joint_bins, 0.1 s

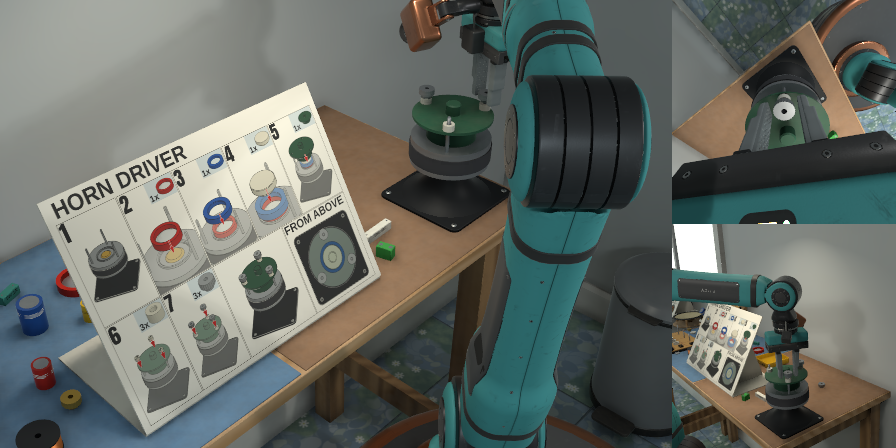R joints 39 -21 116 0 85 -116, 353 -238 183, -1 0 -100, -97 23 1, 33. Base. Camera -501 712 818, 65 -50 -58, -61 -79 0

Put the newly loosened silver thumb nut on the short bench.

128 128 128 128 128 168 76 128 128 128
